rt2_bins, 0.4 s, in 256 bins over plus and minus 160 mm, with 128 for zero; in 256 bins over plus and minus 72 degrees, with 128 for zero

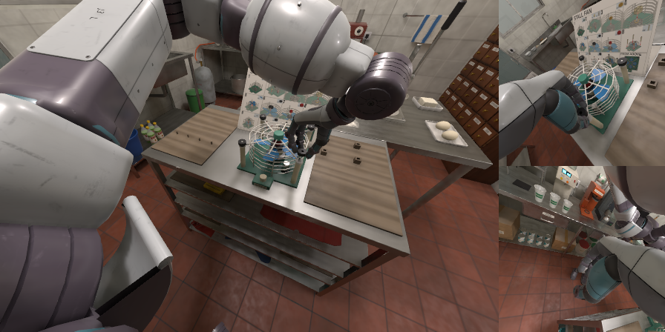R 620 -439 284, 0 0 -100, -100 9 0, 36, tips 21 30 153, 30 86 155, 6 86 155. L 621 222 169, 0 0 -100, -17 -98 0, 20, tips 21 -37 153, 30 -77 155, 6 -78 155. Base. Head 45 45. Camera 215 58 496, 50 50 -70, 71 -71 0

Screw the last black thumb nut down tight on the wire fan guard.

0 128 128 128 128 128 128 179 128 128 128 128 128 128 128 128 128 128 128 125 128 128 128 244 128 128 128 128 128 128 128 128 128 128 128 128 128 128
